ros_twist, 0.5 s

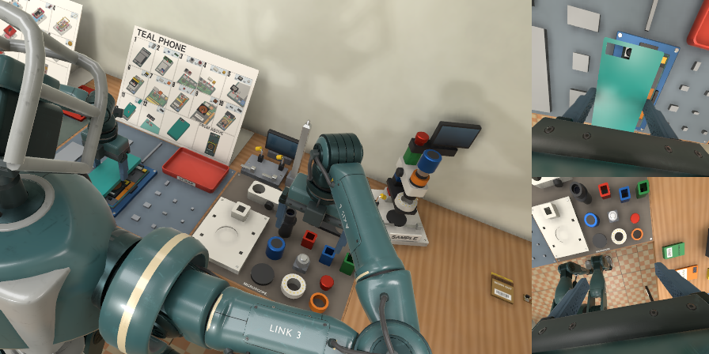R 309 -368 1052, 0 0 -100, 0 -100 0, 110. L 410 198 840, 0 0 -100, 0 -100 0, 77. Base. Camera -194 -404 1675, 68 19 -71, 40 -91 14

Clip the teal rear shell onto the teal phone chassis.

right_twist: {linear: {x: 0.000, y: 0.000, z: 0.000}, angular: {x: 0.00, y: 0.00, z: 0.00}}
right_gripper: {position: 0.110}
left_twist: {linear: {x: 0.004, y: -0.046, z: -0.023}, angular: {x: 0.00, y: 0.00, z: 0.00}}
left_gripper: {position: 0.067}
cmd_vel: {linear: {x: 0.000, y: 0.000}, angular: {z: 0.000}}
